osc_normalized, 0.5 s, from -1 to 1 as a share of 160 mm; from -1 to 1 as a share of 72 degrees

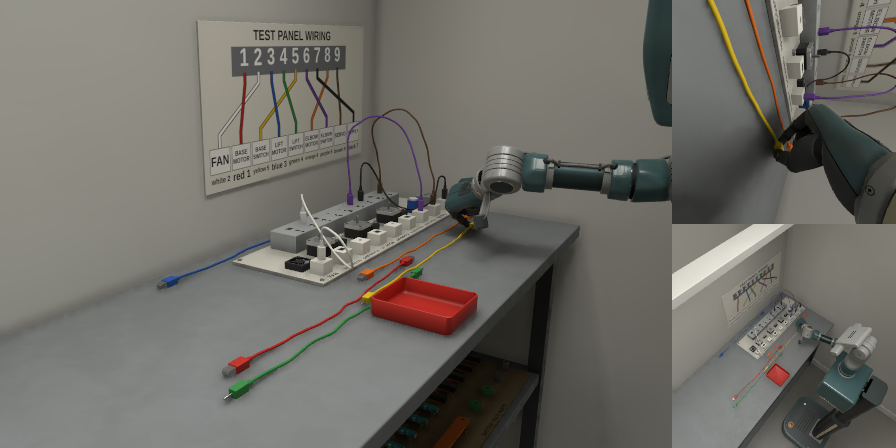R 470 -427 19, -2 -71 -71, 100 -2 -1, 0, tips 15 35 124, 16 57 126, 6 44 72, -10 40 63, -21 39 57. Base. Camera 13 854 399, 51 -81 -28, -85 -53 1

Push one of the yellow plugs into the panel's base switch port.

[-0.001, 0.002, 0.020, 0.000, 0.000, 0.000, 1.00, -0.010, -0.039, 0.013, -0.009, 0.029, 0.014, 0.000, 0.001, -0.026, 0.001, 0.000, -0.019, -0.003, 0.009, -0.017, 0.000, 0.000, 0.000]
